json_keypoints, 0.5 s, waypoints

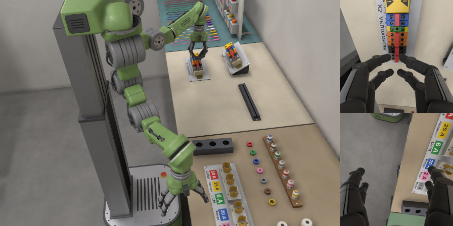R 220 -561 142, 0 1 -100, 98 22 0, 126, tips 18 -74 147, 18 74 147, -18 74 147, -18 -74 147. L 413 389 113, -7 -15 -99, 100 -2 -7, 15, tips 19 13 144, 18 -19 145, -18 -13 146, -18 9 146. Base. Camera 190 -1174 1057, 2 76 -65, 99 -8 -7
{"right": {"points": [220.0, -561.8, 261.5, 148.7, -577.0, 141.4, 291.4, -545.4, 141.7], "thumb": [18.4, -73.9, 146.7], "index": [18.4, 73.7, 146.7], "middle": [-18.4, 73.7, 146.7], "ring": [-18.4, -73.7, 146.7]}, "left": {"points": [421.4, 406.9, 230.8, 430.3, 388.2, 111.3, 394.9, 389.1, 113.8], "thumb": [19.0, 12.6, 143.5], "index": [18.4, -18.9, 145.3], "middle": [-18.4, -13.1, 145.7], "ring": [-18.4, 9.5, 146.0]}, "base": [0.0, 0.0, 0.000]}

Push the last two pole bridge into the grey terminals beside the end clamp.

{"right": {"points": [220.4, -560.6, 262.5, 149.2, -576.0, 142.4, 291.8, -544.4, 142.6], "index": [18.4, 73.6, 146.7], "middle": [-18.4, 73.6, 146.7], "ring": [-18.4, -73.6, 146.7]}, "left": {"points": [410.6, 484.7, 257.2, 439.5, 471.4, 137.8, 380.6, 472.6, 138.0], "thumb": [18.0, 27.6, 146.1], "index": [18.4, -28.1, 146.4], "middle": [-18.4, -28.0, 146.3], "ring": [-18.4, 28.1, 146.5]}}
